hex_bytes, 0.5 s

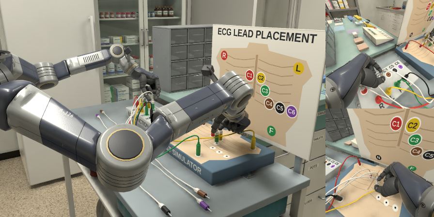R 161 331 822, -36 82 44, 77 0 64, 5, tips 15 32 124, 15 61 125, 6 43 74, -10 40 66, -21 40 59. L -44 331 1153, 16 82 -55, -96 0 -28, 4, tips 15 -33 124, 16 -61 126, 7 -43 74, -10 -40 66, -22 -39 59. Base. Camera 422, 0 31 95, 100 1 0

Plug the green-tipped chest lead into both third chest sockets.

81D80A80D800800800FFF8008587F38107B57F580080080080080080080080080080A7F6800800800800FFF80279B7E681486B7E18008007F28007FA7F37FE7F97F3800800800
